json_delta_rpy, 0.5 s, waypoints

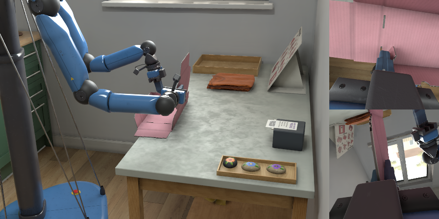R 589 -181 923, 42 91 -2, -90 42 8, 6. L 542 51 824, 23 -11 -97, -43 -90 0, 0. Base. Camera 269 -1942 1530, 13 92 -37, 99 -15 -3

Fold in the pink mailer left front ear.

{"right": {"position": {"x": 0.1, "y": 0.6, "z": -2.2}, "rotation": {"roll": -0.9, "pitch": 0.7, "yaw": 0.1}, "grip": 0.01}, "left": {"position": {"x": -8.4, "y": -6.7, "z": -1.8}, "rotation": {"roll": -0.1, "pitch": -0.3, "yaw": 0.0}}, "base": {"forward": 0.1, "left": -0.1, "turn_left": 0.0}}
